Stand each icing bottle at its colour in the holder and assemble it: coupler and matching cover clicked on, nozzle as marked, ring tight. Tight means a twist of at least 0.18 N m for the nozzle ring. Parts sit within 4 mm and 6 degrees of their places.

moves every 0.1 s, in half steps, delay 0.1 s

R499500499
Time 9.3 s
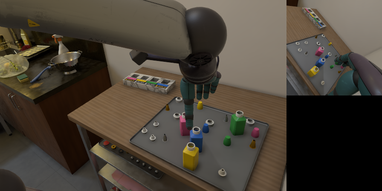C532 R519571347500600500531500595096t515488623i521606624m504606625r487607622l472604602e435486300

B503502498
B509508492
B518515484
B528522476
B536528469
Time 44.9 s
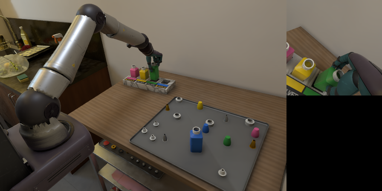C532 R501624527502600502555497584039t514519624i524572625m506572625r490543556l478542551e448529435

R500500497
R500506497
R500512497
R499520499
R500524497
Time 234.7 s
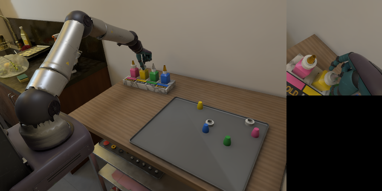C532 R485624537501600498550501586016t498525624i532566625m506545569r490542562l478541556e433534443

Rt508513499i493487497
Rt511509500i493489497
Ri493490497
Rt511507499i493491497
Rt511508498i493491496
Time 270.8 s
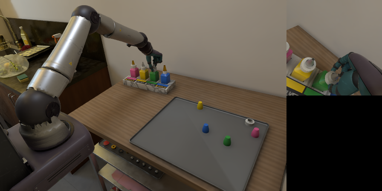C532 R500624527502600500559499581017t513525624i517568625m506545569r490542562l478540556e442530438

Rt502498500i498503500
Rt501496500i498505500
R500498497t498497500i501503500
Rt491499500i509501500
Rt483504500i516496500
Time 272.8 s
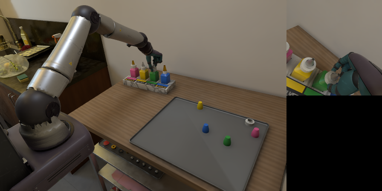C532 R500624527502600500559499581017t515525625i516568626m506545569r490542562l478540556e442530438

Rt502496499i499505500
R500498497t500496500i499505500
Rt494498500i505503500
Rt486502500i513498500
Rt481507500i518493500
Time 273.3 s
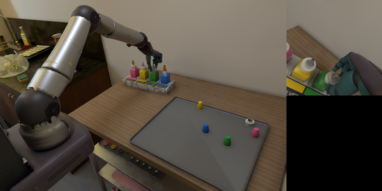C532 R500624527502600500559499581024t513521624i517573626m506545569r490542562l478540556e442530438

Rt484509500i515491500
Rt493510500i506490499
Rt504512499i497489498
Rt510513499i492487497
Rt511508500i493491498
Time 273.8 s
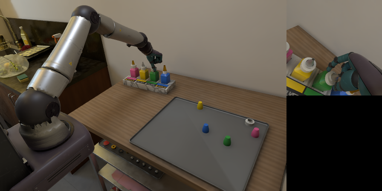C532 R500624527502600500559499581006t497533624i533561625m506545569r490542562l478540556e442530438

Rt511506500
Rt511507500i493492497
Rt512507498i493492496
Rt513508498i492492496
Rt514509497i492491496
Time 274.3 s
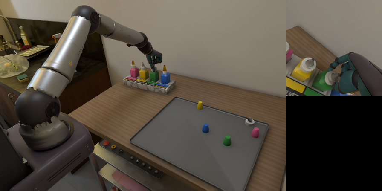C532 R500624527502600500559499581011t503528625i528564626m506545569r490542562l478540556e442530438

Rt513511497i491491497
Rt512512496i492489497
Rt510514496
Rt505500499i497501500
Rt502497500i499504500
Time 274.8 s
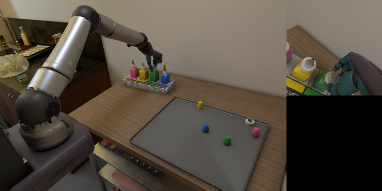C532 R500624527502600500559499581017t516525625i515568626m506545569r490542562l478540556e442530438

Rt501496500i499505500
Rt497497500i502503500
Rt489500500i510500500
R501500496t482505500i517495500
Rt481509500i517492500
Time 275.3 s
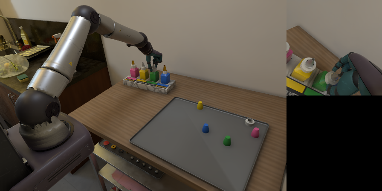C532 R500624527502600500559499581023t510521625i521572626m506545569r490542562l478540556e442530438

Rt489510499i509491499
Rt500511500i500489499
R500498497t509513499i494487497
Rt511512499i493488497
Rt512507500i494491497
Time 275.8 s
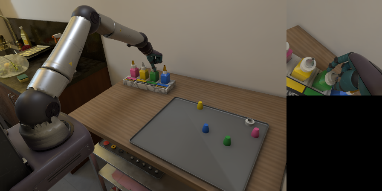C532 R501624527502600500559499581005t498533624i532561625m506545569r490542562l478540556e442530438

Ri493492497
Rt512506499i492492497
Rt513507498i491492496
Rt514508497i491492496
Rt514510497i492491496
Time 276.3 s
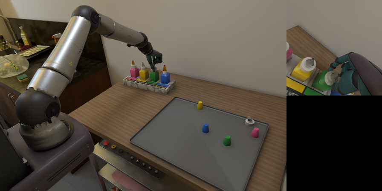C532 R501624527502600500559499581013t504527625i526565626m506545569r490542562l478540556e443530438

Rt513512497i493490497
Rt511513496i495488497
Rt509514496i497488497
Rt503498500i497502500
Rt501495500i498505500
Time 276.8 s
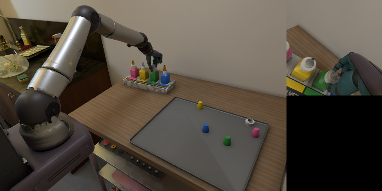C532 R500624527502600500559499581017t517525624i515569626m506545569r490542562l478540556e442530438

Rt498495500i500505500
R500498497t492498500i507502500
Rt484503500i514497500
Rt481508500i518492500
Rt486510500i513491500
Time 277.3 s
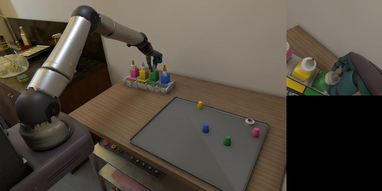C532 R500624527502600500559499581022t505522625i525571626m506545569r490542562l478540556e442530438

Rt496511499i504490499
Rt506513499i496488498
Rt510513499i492487497
Rt511507500i493491497
Rt511506500
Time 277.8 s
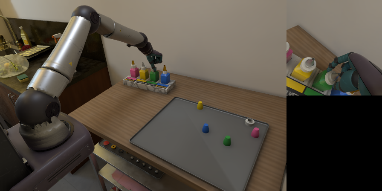C532 R500624527502600500559499581005t498533624i532561626m506545569r490542562l478540556e442530438

Rt512506500i494492497
Rt512508499i493492497
Rt512508498i492492497
Rt513509497i492491496
Rt513510497i493490496
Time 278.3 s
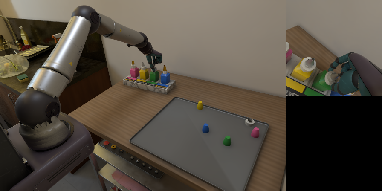C532 R500624527502600500559499581013t505527625i525565626m506545569r490542562l478540556e442530438

Ri494490496
Rt509513497i495489497
Rt503499499i497502500
Rt501497499i499505500
R500498497t500496500i501505500
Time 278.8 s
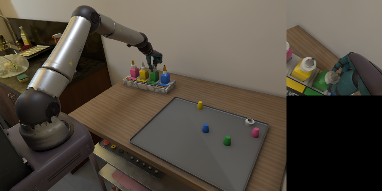C532 R500624527502600500559499581019t513523625i517569626m506545569r490542562l478540556e442530438

Rt496498500i505503500
Rt489501500i510498500
Rt484506500i514494500
Rt485509500i513492500
Rt493510500i506491500
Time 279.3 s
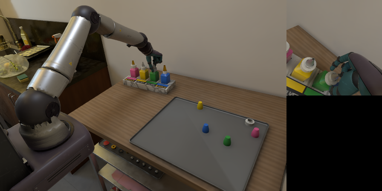C532 R500624527502600500559499581019t500524625i530569626m506545569r490542562l478540556e442531438

Rt503511500i498489499
Rt510513499i493487497
Rt512509500i493490497
hold
hold
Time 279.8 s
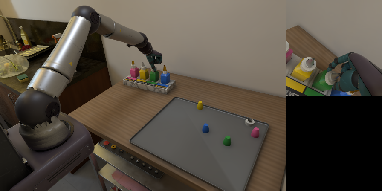C532 R500624527502600500559499581006t499532624i531561626m506545569r490542562l478540556e442531438

Rt510508500i495491497
Ri495491497
Rt510508499
Ri494491497
Rt510509499
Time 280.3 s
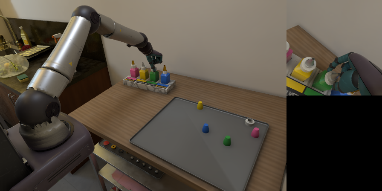C532 R500624527502600500559499581009t501530625i530563626m506545569r490542562l478540556e443531438

hold
Rt507512498i496489496
Rt503508499i498493498
Rt498501499i501500499
Rt496497500i503504500
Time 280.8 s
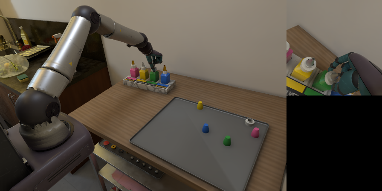C532 R500625527502600500559499581010t501529624i529564626m506545569r490542562l478540556e442531438

Rt499495500i500505500
Rt506493500i495506500
Rt512493500i488506500
Rt515495500i487504500
Rt498501500i501499500
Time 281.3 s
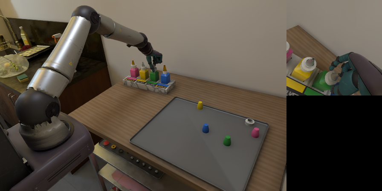C532 R500624527502600500559499581022t507522625i522572626m506545569r490542562l478540556e442531438

Rt502500500i498501500m500499503r500500502l500500501
Rt504499500i496501500m500500502r500498504l501499503
Ri494502500m500500503
Rt504499500i496500500m500500503l501499503
Rt501493500i498507500
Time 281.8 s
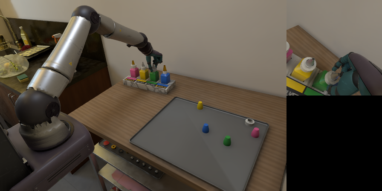C532 R500624527502600500559499581024t514520625i516574626m506545572r491540565l479539559e442531438

R500496497m500499503
Rm500499503
R500494497i500502499m500499502
R500474497
R501444496
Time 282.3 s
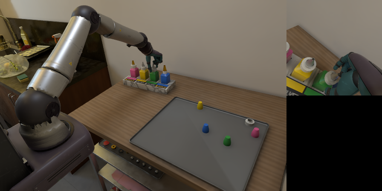C532 R500624527502600500559499581033t515514625i515580625m506543576r491540566l479539560e442530438

R517420480500506500500m500500498
R539414454500514500500
R563436427500522500500
R581470406499526501500
R592500394499528501500
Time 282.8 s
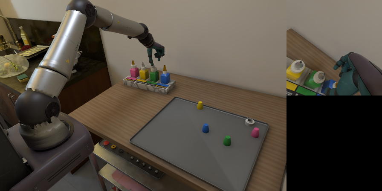C532 R507611520502600500565499576034t515513625i515581625m506543574r491540566l479539560e442522432

R596520390500528500500
R596526387500528500500
R597530386500530500500
R597530386500530500500
R596532387500530500500
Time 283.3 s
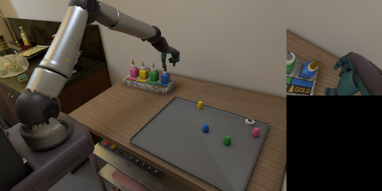C532 R526615498501600500579499562034t515513625i515581625m506543574r491540566l479539560e449520427

R597532388500530500500
R599532387500530500500
R597532386500528500500
R597532386500528500500
R596532387500528500500
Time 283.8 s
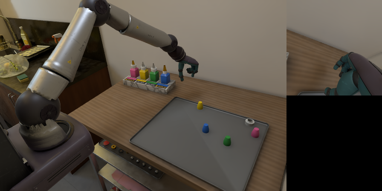C532 R546622476501600500590500544034t515513625i515581625m506543574r491540566l479539560e459523423

R597532388500530500500
R597530388500530500500
R596532387500530500500
R596530387500530500500
R596532387500530500500
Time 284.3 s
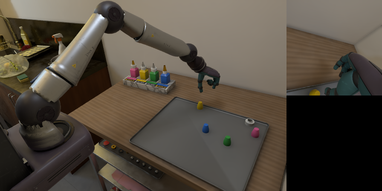C532 R566628454500600499597500525034t515513625i515581625m506543574r491540566l479539560e470530418

R596532387501530499500
R595532388501530499500
R596532390501530499500
R595534388500528500500
R586540400500522500500
